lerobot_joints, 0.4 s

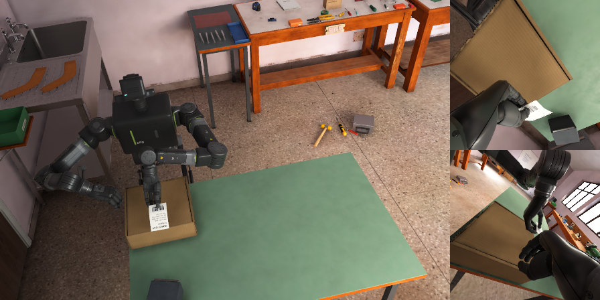R joints 74 52 -43 105 108 -77 -33, 466 -156 181, 5 21 -98, 14 97 22, 3, tips 15 37 124, 21 55 125, 4 56 125, -13 57 121, -28 59 109. L joints 96 19 -70 106 66 -103 -98, 530 28 188, 89 -1 -45, 45 8 89, 0, tips 13 -45 122, 17 -54 126, 4 -57 126, -13 -65 122, -27 -67 109. Torso joints 190. Base. Camera 1657 236 1499, -73 7 -68, 17 98 -8
{"right_j1.pos": 73.8, "right_j2.pos": 51.8, "right_j3.pos": -42.9, "right_j4.pos": 105.4, "right_j5.pos": 108.2, "right_j6.pos": -77.4, "right_j7.pos": -33.0, "right_grip.pos": 3, "right_thumb_x.pos": 15.4, "right_thumb_y.pos": 37.1, "right_thumb_z.pos": 123.7, "right_index_x.pos": 20.7, "right_index_y.pos": 54.5, "right_index_z.pos": 125.1, "right_middle_x.pos": 3.9, "right_middle_y.pos": 55.5, "right_middle_z.pos": 125.1, "right_ring_x.pos": -12.7, "right_ring_y.pos": 57.0, "right_ring_z.pos": 121.4, "right_little_x.pos": -27.8, "right_little_y.pos": 59.2, "right_little_z.pos": 109.4, "left_j1.pos": 95.8, "left_j2.pos": 18.6, "left_j3.pos": -70.0, "left_j4.pos": 106.3, "left_j5.pos": 66.1, "left_j6.pos": -102.7, "left_j7.pos": -97.5, "left_grip.pos": 0, "left_thumb_x.pos": 13.0, "left_thumb_y.pos": -45.0, "left_thumb_z.pos": 122.3, "left_index_x.pos": 16.5, "left_index_y.pos": -53.8, "left_index_z.pos": 125.8, "left_middle_x.pos": 3.8, "left_middle_y.pos": -56.7, "left_middle_z.pos": 125.9, "left_ring_x.pos": -12.5, "left_ring_y.pos": -65.1, "left_ring_z.pos": 121.6, "left_little_x.pos": -27.1, "left_little_y.pos": -66.9, "left_little_z.pos": 109.4, "t1.pos": 189.5, "forward.pos": 0.0, "left.pos": 0.0, "turn_left.pos": 0.0}

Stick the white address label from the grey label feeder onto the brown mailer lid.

{"right_j1.pos": 76.8, "right_j2.pos": 45.9, "right_j3.pos": -45.8, "right_j4.pos": 100.3, "right_j5.pos": 108.0, "right_j6.pos": -82.4, "right_j7.pos": -37.2, "right_grip.pos": 3, "right_thumb_x.pos": 15.1, "right_thumb_y.pos": 37.7, "right_thumb_z.pos": 124.3, "right_index_x.pos": 20.7, "right_index_y.pos": 56.5, "right_index_z.pos": 125.1, "right_middle_x.pos": 3.9, "right_middle_y.pos": 56.5, "right_middle_z.pos": 125.1, "right_ring_x.pos": -12.7, "right_ring_y.pos": 57.0, "right_ring_z.pos": 121.4, "right_little_x.pos": -27.7, "right_little_y.pos": 59.8, "right_little_z.pos": 109.4, "left_j1.pos": 103.9, "left_j2.pos": 19.3, "left_j3.pos": -78.2, "left_j4.pos": 115.8, "left_j5.pos": 75.6, "left_j6.pos": -99.8, "left_j7.pos": -82.3, "left_grip.pos": 0, "left_thumb_x.pos": 18.8, "left_thumb_y.pos": -66.6, "left_thumb_z.pos": 111.6, "left_index_x.pos": 18.7, "left_index_y.pos": -40.8, "left_index_z.pos": 120.7, "left_middle_x.pos": 4.1, "left_middle_y.pos": -52.8, "left_middle_z.pos": 124.1, "left_ring_x.pos": -12.6, "left_ring_y.pos": -65.2, "left_ring_z.pos": 121.6, "left_little_x.pos": -27.2, "left_little_y.pos": -67.0, "left_little_z.pos": 109.4, "t1.pos": 190.1, "forward.pos": 0.1, "left.pos": 0.0, "turn_left.pos": 0.0}
